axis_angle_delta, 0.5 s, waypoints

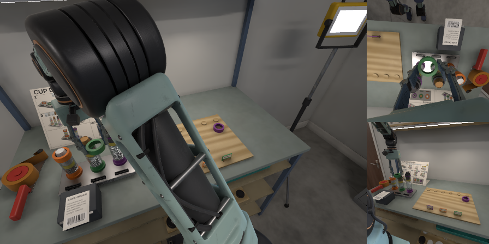R 494 239 241, -1 -2 -100, -32 95 -1, 58. Base. Camera -1 104 691, 71 -27 -65, -36 -93 0

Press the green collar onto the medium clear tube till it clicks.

position: 7.3 4.7 0.1; rotation: 0.46 -0.11 0.88 0.9; gripper: 4.4
base: 0.0 0.0 0.0
